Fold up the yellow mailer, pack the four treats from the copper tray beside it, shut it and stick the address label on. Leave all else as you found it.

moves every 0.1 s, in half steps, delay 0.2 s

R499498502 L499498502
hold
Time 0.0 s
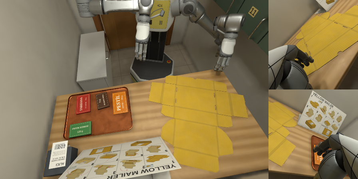C558 R503637395500600500476500403104t509490633i525612635m507613635r489613631e423596447 L617669397500600500524500597104t509510633i525388635m507387635r489387631e660684467

R498500504
hold
Re499498497 Le498498506
hold
Re500494496 Le495496511
Re500496496 Le495496511
Re500494496 Le495494513
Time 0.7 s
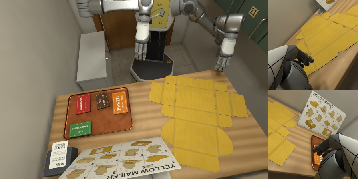C558 R503637395500600500476500403104t509490633i525612635m507613635r489613631e423595446 L617669397500600500524500597104t509510633i525388635m507387635r489387631e659683468

Re500494496 Le495494513
Re500492496 Le494492515
Re498492495 L498500504e493492517
Re498492495 Le492490518
Re498490495 Le492488518
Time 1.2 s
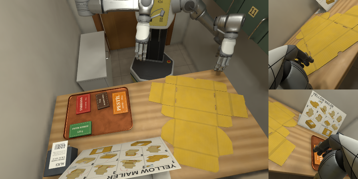C558 R503637395500600500476500403104t509490633i525612635m507613635r489613631e422593445 L617669397500600500524500597104t509510633i525388635m507387635r489387631e658681472

Re499488493 Le490486520
Re499488493 Le489486521
Re499488493 Le489484521
Re499488493 Le489482521
R499500502e500486494 Le488480523
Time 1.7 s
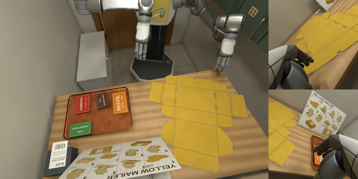C558 R503637395500600500476500403104t509490633i525612635m507613635r489613631e422589444 L617670397500600500524500597104t509510633i525388635m507387635r489387631e656678477

Re500488494 L499498502e488478525
Re499488493 Le486478524
Re500486496 Le486478524
Re500486496 Le486478524
Re500488496 Le486476523
